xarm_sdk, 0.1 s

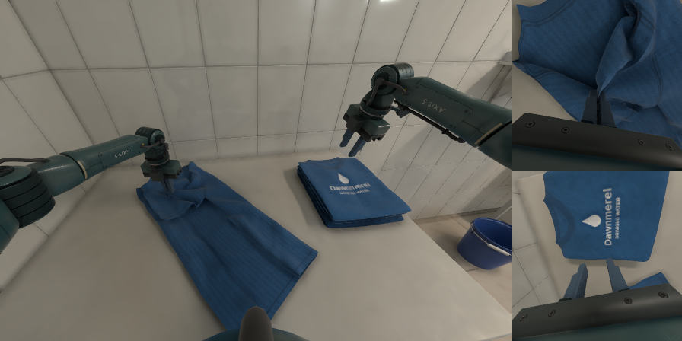R 618 -287 1024, 24 8 -97, -92 -30 -25, 34. L 615 314 854, 4 2 -100, -8 -100 -2, 3. Base. Head 0 36. Camera 117 0 1302, 81 0 -59, 0 -100 0
right.set_servo_cartesian([618.1, -287.5, 1024.5, -165.6, 0.0, -71.8])
right.set_gripper_position(266)
left.set_servo_cartesian([614.5, 313.6, 854.2, -178.9, -2.0, -4.5])
left.set_gripper_position(26)
base.move(0.0, 0.0, 0.0)
head.move(0.1, 36.0)

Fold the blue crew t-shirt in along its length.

right.set_servo_cartesian([618.1, -287.2, 1024.4, -165.6, 0.0, -71.8])
left.set_servo_cartesian([614.0, 310.0, 861.8, -178.9, -2.2, -3.7])
left.set_gripper_position(32)
base.move(0.0, -0.1, 0.0)
head.move(0.2, 36.1)
